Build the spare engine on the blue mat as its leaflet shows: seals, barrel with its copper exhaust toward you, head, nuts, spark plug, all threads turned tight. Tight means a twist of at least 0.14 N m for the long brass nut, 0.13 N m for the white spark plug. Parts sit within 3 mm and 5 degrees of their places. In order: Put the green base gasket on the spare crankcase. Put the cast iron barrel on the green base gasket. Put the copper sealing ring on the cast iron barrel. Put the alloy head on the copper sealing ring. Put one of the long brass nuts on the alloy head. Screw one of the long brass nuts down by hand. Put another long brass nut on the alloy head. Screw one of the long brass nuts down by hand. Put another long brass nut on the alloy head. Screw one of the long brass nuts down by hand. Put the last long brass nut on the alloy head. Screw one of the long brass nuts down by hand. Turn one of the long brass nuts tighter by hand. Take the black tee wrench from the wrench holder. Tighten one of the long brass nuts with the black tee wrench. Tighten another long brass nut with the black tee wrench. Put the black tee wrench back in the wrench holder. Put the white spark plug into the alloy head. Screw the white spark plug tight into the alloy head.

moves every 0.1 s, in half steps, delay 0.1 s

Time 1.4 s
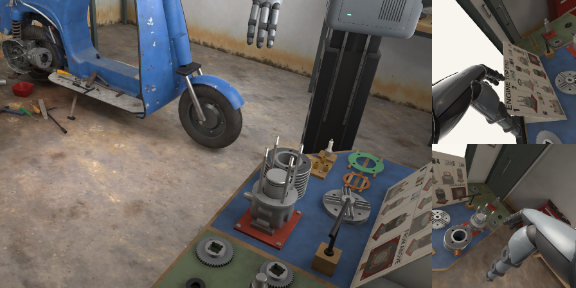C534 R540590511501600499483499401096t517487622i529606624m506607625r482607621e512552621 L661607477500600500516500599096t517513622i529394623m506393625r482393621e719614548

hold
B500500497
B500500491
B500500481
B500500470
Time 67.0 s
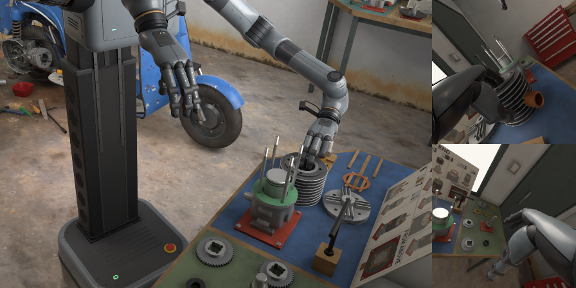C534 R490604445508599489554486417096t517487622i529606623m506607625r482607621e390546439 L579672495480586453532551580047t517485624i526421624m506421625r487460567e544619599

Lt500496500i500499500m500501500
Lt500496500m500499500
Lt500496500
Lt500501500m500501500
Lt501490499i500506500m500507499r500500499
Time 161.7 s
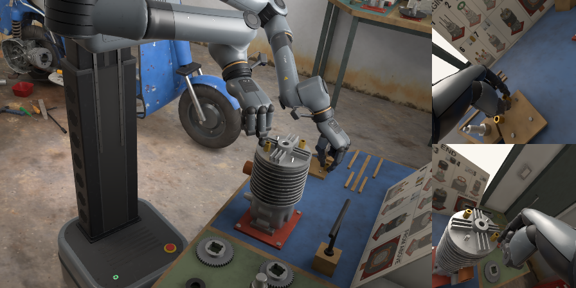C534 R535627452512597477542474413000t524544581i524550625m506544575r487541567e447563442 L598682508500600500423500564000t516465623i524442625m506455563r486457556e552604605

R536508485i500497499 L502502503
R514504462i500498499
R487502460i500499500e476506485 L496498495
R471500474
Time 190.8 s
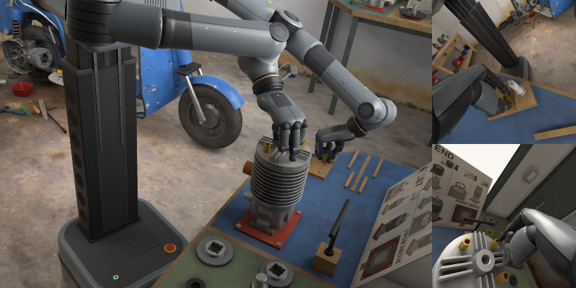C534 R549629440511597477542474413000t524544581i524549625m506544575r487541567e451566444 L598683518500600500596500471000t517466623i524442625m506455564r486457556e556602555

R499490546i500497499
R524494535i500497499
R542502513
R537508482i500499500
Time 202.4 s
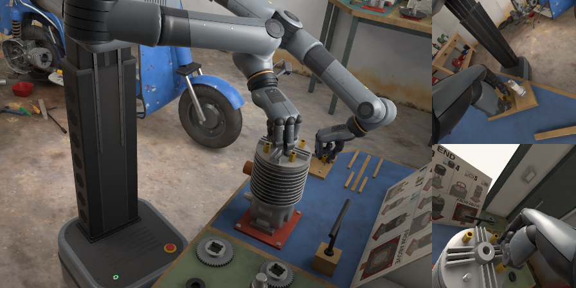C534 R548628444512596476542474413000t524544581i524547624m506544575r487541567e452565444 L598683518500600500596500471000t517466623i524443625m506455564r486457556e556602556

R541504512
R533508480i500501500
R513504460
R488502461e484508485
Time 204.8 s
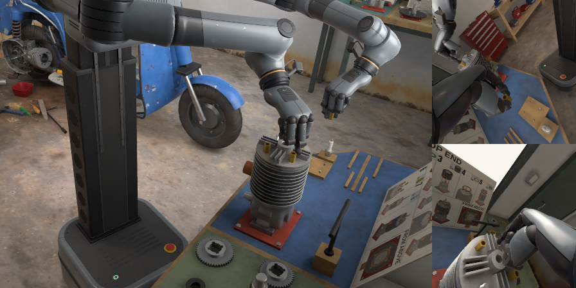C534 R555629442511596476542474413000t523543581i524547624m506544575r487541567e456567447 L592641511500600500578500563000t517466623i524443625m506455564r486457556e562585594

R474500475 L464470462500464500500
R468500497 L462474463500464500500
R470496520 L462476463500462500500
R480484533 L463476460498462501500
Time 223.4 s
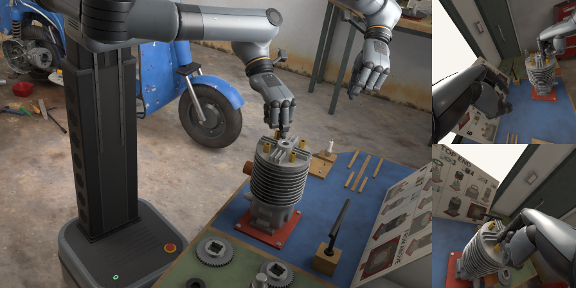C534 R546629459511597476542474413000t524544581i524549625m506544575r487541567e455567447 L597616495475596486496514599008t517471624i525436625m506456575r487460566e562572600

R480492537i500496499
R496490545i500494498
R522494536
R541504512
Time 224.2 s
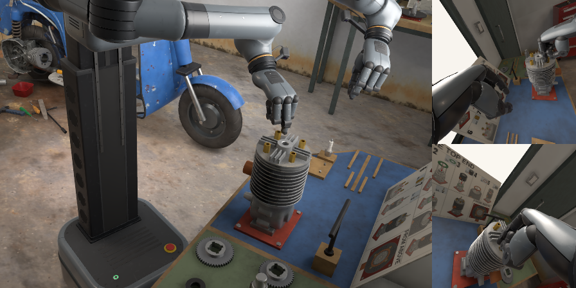C534 R549629462511597477542474413000t524544581i523547624m506544575r487541567e458567449 L598616496475596486495514599008t517471624i525436625m506456575r487460566e562572600

R468500497i500499500
R469496518 L497498500
R478484531
R490472537 L500500503
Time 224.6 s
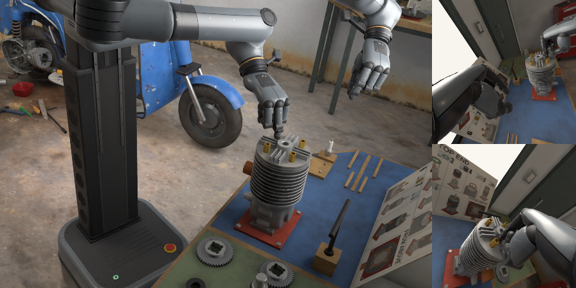C534 R543628461511597476542474413000t524544581i524551625m506544575r487541567e455565446 L597616495475596486496514599008t517471624i525436625m506456575r487460566e562572600

R499468528500498500500i500496499
R500468513501496502500
R496464498501492502500i500499500
R490460490501488502500
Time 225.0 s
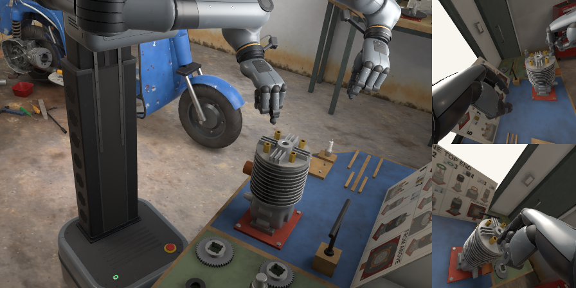C534 R542621466511597477544474414000t524544581i524547624m506544575r487541567e454562446 L597616496475596486496514599008t517471624i525436625m506456575r487460566e562572600

R474470479503484500500
R458486467503482500500e434494462
R440496453502480503500e408498454
R426498441504476505500
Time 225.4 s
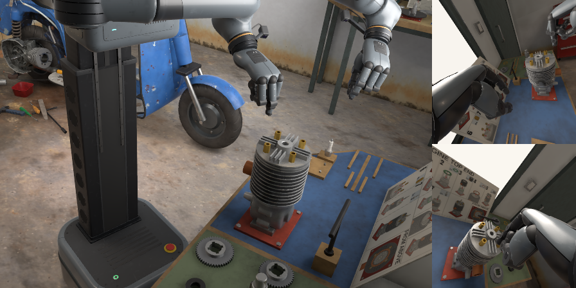C534 R536617461513597480555476420000t524544581i523547624m506544575r487541567e440559438 L597616496475596486496514599008t517471624i525436625m506456575r487460566e562573600

R418500437504472505500 L499498498
R415500436504472505500
R416500435504472505500
R418500437505472504500
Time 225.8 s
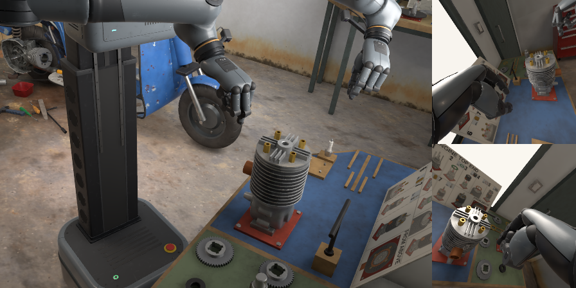C534 R518616447513598486571481432000t524544581i523547624m506544575r487541567e410557433 L597616495475596486496514599008t517471624i525436625m506456575r487460566e562573600

R419500438505472504500
R424500439502474503500
R435500446502478503500
R449500458504484502500
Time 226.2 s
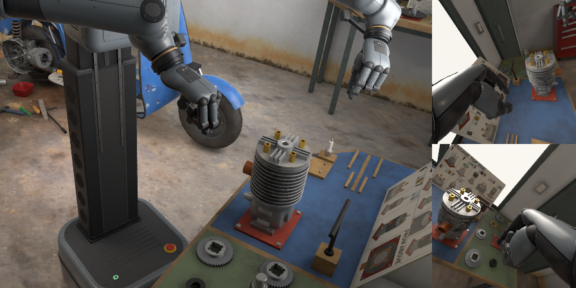C534 R500617434513599491584484448000t524544581i523547624m506544575r487541567e385554438 L597616496475596486496514599008t517471624i525436625m506456575r487460566e562573600

R467500472501488502500
R482500483501492502500
R491500492
hold
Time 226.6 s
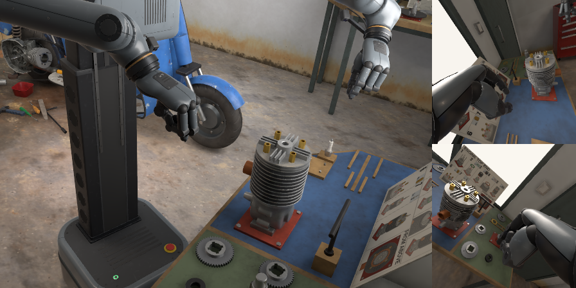C534 R494616429512599493588486455000t524544581i523547624m506544575r487541567e379554441 L597616496475596486496514599008t517471624i525436625m506456575r487460566e562573600

hold
hold
L491500492500498497500
L483502480502496496500
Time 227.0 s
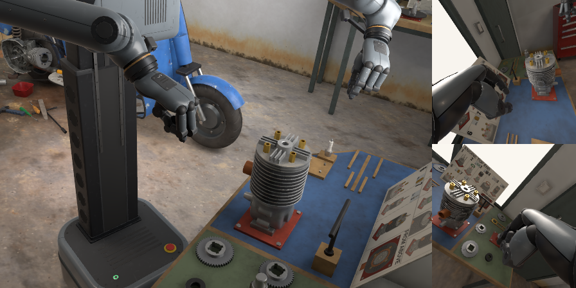C534 R494616429512599493588486455000t524544581i523547624m506544575r487541567e379554441 L597616495475596486495514599008t517471624i525436625m506456575r487460566e562572600

L468504464504494495500
L452506446506492491500t500499500
L438508431510488487500
L431510422511486484500
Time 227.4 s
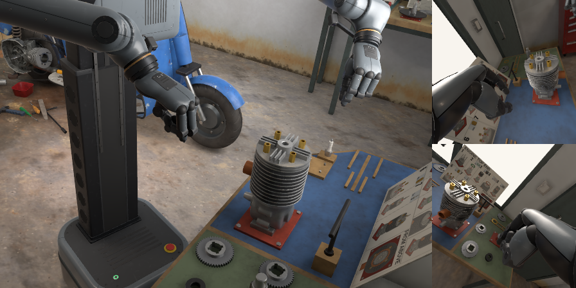C534 R494616429512599493588486455000t524544581i523547624m506544575r487541567e379554441 L587618484482598490489509599008t517470624i525436625m506456575r487460566e563573596

L428508417508486484500
L427508420509488486500
L434508425509488486500i500501500
L442508433508488487500
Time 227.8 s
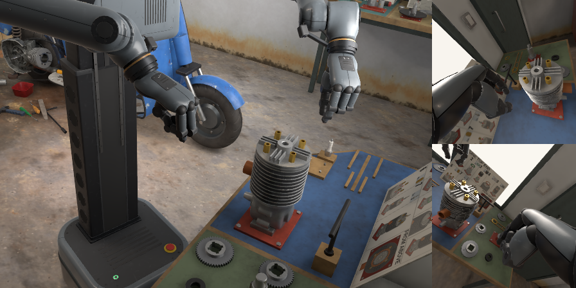C534 R494616429512599493588486454000t524544581i523547624m506544575r487541567e379554441 L572620467493600496480503598007t517470624i525436625m506456575r487460566e566577582

L449506446504490489500e502508439
L462506459504494492500e499506448
L475504474504496495500e498508464
L485502484
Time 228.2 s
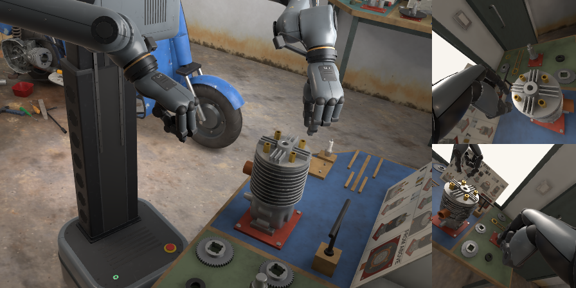C534 R494617429512599493588486454000t524544581i523547624m506544575r487541567e379554441 L564621457499600500475500597007t517470624i525437625m506456575r487460566e565579571

L494502492500498497500
hold
hold
L498498501
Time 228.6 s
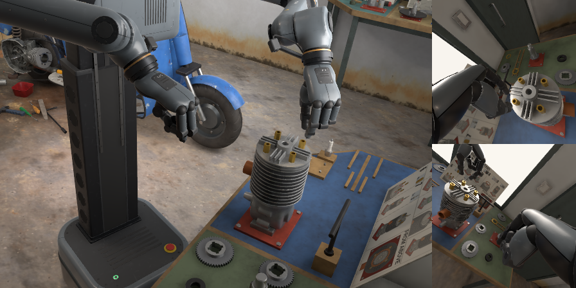C534 R494616429512599493588486455000t524544581i523547624m506544575r487541567e379554441 L563622456501600500474500597007t517470624i525437625m506456575r487460566e565579570

hold
hold
L500510500498494501500t500497499i500502499
L497520500500490503500t500493498i499506498m500500499r500500499
L496526501501488502500t500499500i500501500m500500501r500500501
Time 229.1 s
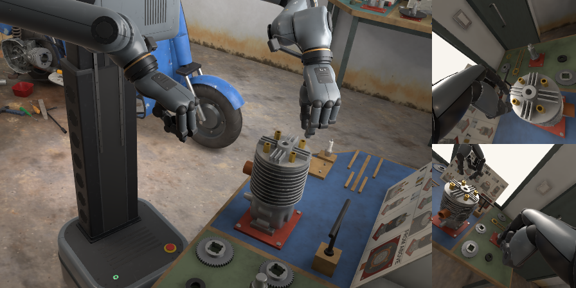C534 R494616429512599493588486455000t524544581i523547624m506544575r487541567e379554441 L563623456500600499471501596005t517469623i525438624m506456574r487460566e565581570

L497528500500486500500t501496499i500503499m500500499r500500499
L497524500t501491498i499508498m500500497r500500497
L500516500500498500500t501487496i499511496r500500497
L500512500t501493498i500506498m500500497r500500497
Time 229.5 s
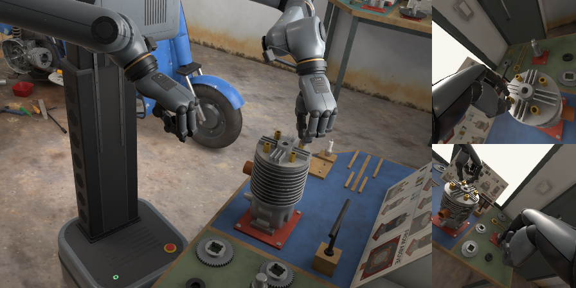C534 R494616429512599493588486455000t524544581i523547624m506544575r487541567e379554441 L562628456500600499465500594000t517463622i524444623m506456572r487460564e565583569

L498516501t501497499i500502499m500500497r500500497
L500518500t500500501i500500501m500500497
Li500501500m500500497r500500497
Lt501495499i499505498m500500497
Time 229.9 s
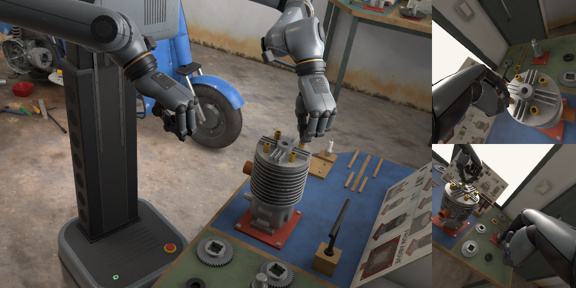C534 R493616429513599493588486455000t524544581i523547624m506544575r487541567e379554441 L562628456500600499464501593000t517459621i524446623m506456569r487460561e565583569

Li499506497m500500497r500499497
L501518502t502494497i500507497m500500497
Lm500499498
Lm500499498r500499499
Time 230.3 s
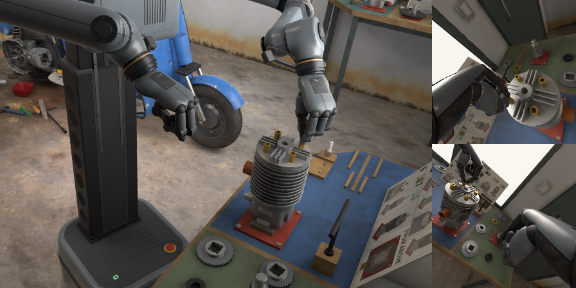C534 R493616429513599493588486455000t524544581i523547624m506544575r487541567e379554441 L562628456500600499465501593000t516459621i524446622m506456565r487459558e565583569

Lt502493498r500499499
L501516502t502493498r500499499
L501508502503498500500t502497500i500503499m500500502r500500502
L501498502503494500500t501505502i501496502m500500506r500502506
L501492502501488502500t501511503i501492503m500502509r500502508
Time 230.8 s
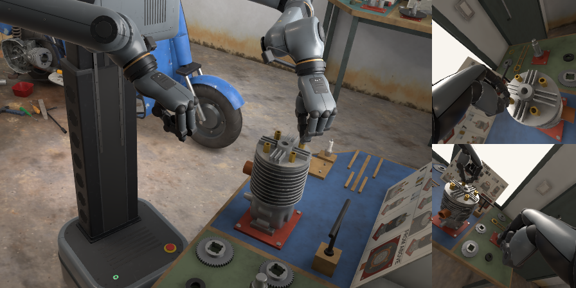C534 R494616429512599493588486454000t524544581i523547624m506544575r487541567e379554441 L562627456500600500463500593000t517459621i524446623m506455566r487458559e565583569

L501488502500482500500t500512502i501491502m500501508
L498490501500480500500m500500506r500500504
L498496501500482500500t499503500
L500498500499488498500
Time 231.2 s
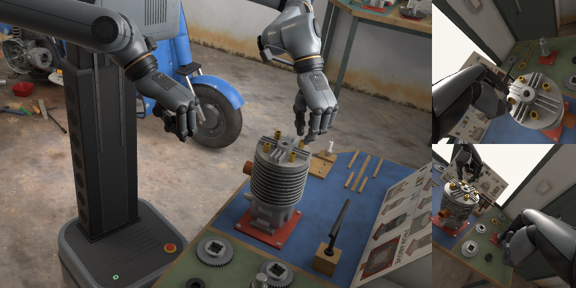C534 R494616429512599493588486454000t524544581i523547624m506544575r487541567e379554441 L562626456499600500450500587007t517471623i525437625m506456575r487460566e565583567

L500502500
L500508500
L498512501
L498514501
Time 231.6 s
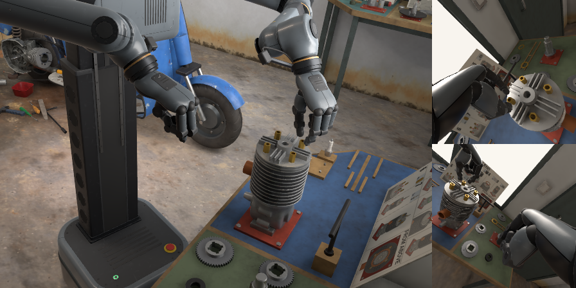C534 R494616429512599493588486454000t524544581i523547624m506544575r487541567e379554441 L562627456500600499448500586008t516471623i525437625m506456575r487460566e564584567

L500512500
L500510500
L500508500
L500506500
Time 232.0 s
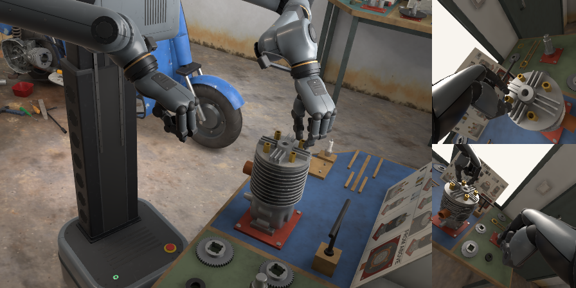C534 R494616429512599493588486455000t524544581i523547624m506544575r487541567e379554441 L563629456500600499448501586007t516470623i525437625m506456575r487460566e564585568

hold
Lt501501501
Lt501496501i500503501
hold
Lt500495500i499505500
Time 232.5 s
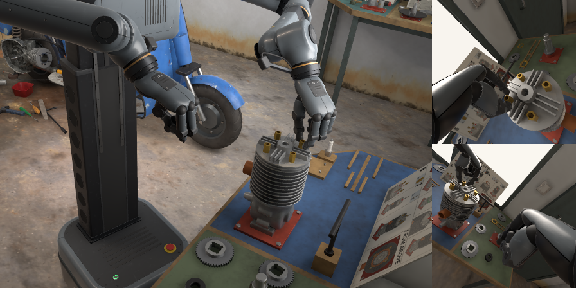C534 R494616429512599493588486455000t524544581i523547624m506544575r487541567e379554441 L563630456500600499448500586003t517467624i525439625m506456575r487460566e564585568

Lt500500499i499507499
Lt501495498i500505498
Lt502489497i499509497m500500497r500500498
Lt502488497r500500497
Lt502490498i500507498m500500497
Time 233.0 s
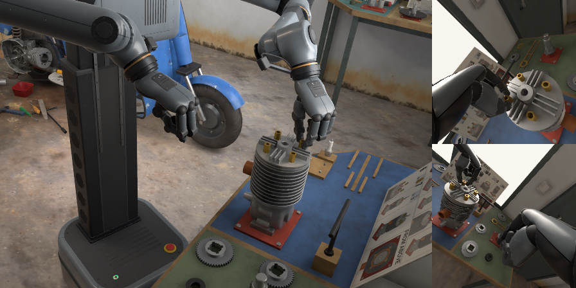C534 R494616429512599494588486454000t524544581i523547624m506544575r487541567e379554441 L562630456500600499448500586001t516466623i525442625m506456574r487459565e564586568

Lt502492498m500500497r500500497
Lm500500497r500500497
Lm500500497
Lm500500497r500500497
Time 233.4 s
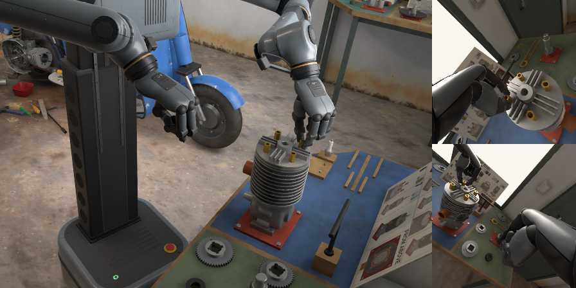C534 R494616429512599493588486455000t524544581i523547624m506544575r487541567e379554441 L562630456500600499448500586001t516466624i525441625m506456570r487459561e564586568

hold
L500500500501514502500t503488497i499511496m500500497r500499498e502488503
L499500498501536502500t503485495i499514494m500500497r500499498
L500500497500550500500
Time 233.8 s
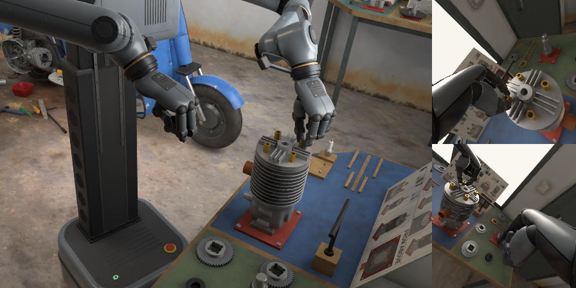C534 R494616429512599493588486454000t524544581i523547624m506544575r487541567e379554441 L562630456499600500456500590000t516465624i524442625m506456566r487459559e565584569

L502500499500554500500t504483494i499515494m500499498r500499498
L499500498500554500500t504480493i499518493
L499500498498554501500t504477492i498521491r500499499
L499500498498556501500t505475490i498523489
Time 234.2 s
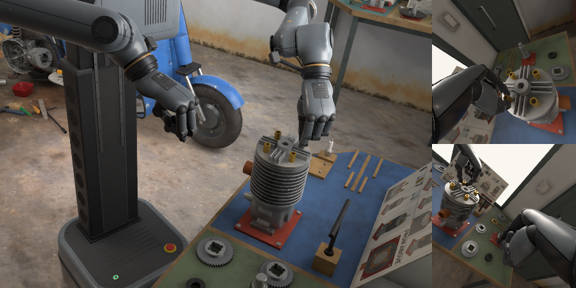C534 R494616429512599493588486455000t524544581i523547624m506544575r487541567e379554441 L562630456500600500495500600000t516465623i524443625m506455564r486458557e565581569

L500500500500556500500t505477491i498520490m500500499
L500500497500550500500t506475490i498523489
L500500497500542500500t507472488i498526486
L499498498500538500500t508469486i498528485
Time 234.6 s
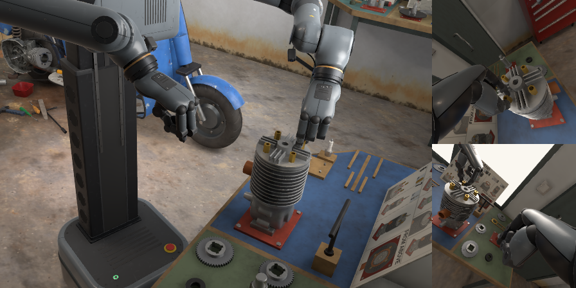C534 R494616429512599493588486455000t524544581i523547624m506544575r487541567e379554441 L562630455499600500533500594000t514464623i524443625m506455563r486457556e565581565

L499498498500536500500
L499498498500534500500e495498474
L499498498500534500500
L499498498500534500500
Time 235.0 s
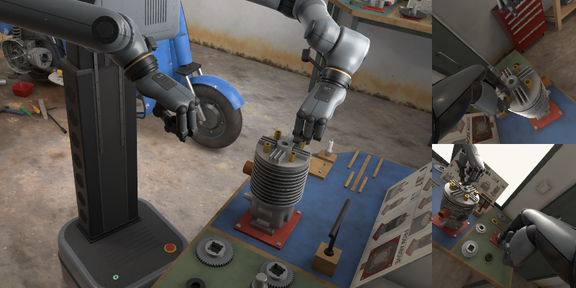C534 R494616429512599493588486455000t524544581i523547624m506544575r487541567e379554441 L562630455499600500557501582000t514464623i524443625m506455563r486457556e563582560

L499498498500534500500
L499498498500536500500
L499498498502536499500
L499498498502534499500
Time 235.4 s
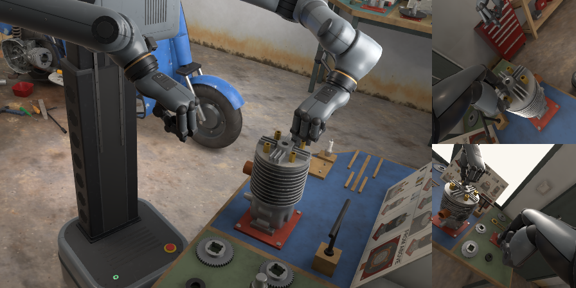C534 R494616429512599493588486455000t524544581i523547624m506544575r487541567e379554441 L562630455499600499577501564000t514464623i524443625m506455563r486457556e561583552

L499498498500534500500
L499498498499534498500
L499496498500536497500
L499496498502536499500
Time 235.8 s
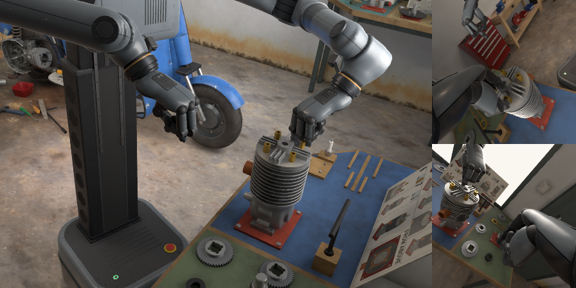C534 R494616429512599493588486455000t524544581i523547624m506544575r487541567e379554441 L562630455499600499591501542000t514464623i524443625m506455563r486457556e558582544

L499498498502534499500
L497496500502534499500
L497496500500536497500t510469486
L497496500500536497500
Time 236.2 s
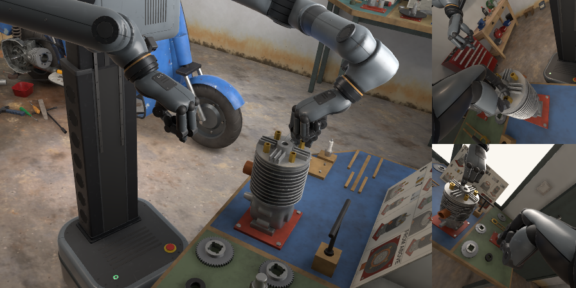C534 R494616429512599493588486454000t524544581i523547624m506544575r487541567e379554441 L562630455499600499599502516000t514464623i524444625m506455563r486457556e553580535

L497496500502534499500
L499496498502534499500
L499496498500536497500
L498496501500528497500
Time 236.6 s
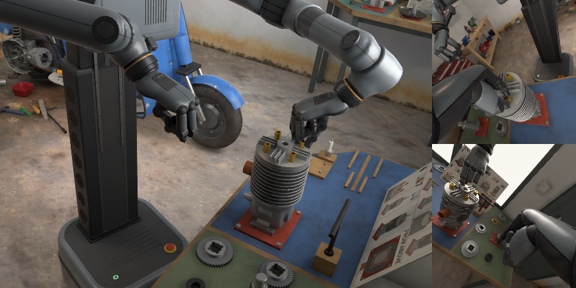C534 R494616429512599493588486454000t524544581i523547624m506544575r487541567e379554441 L561630455498600499599501490000t516464623i524443625m506455563r486457556e545577525

hold
hold
hold
Lt508472487i498526486
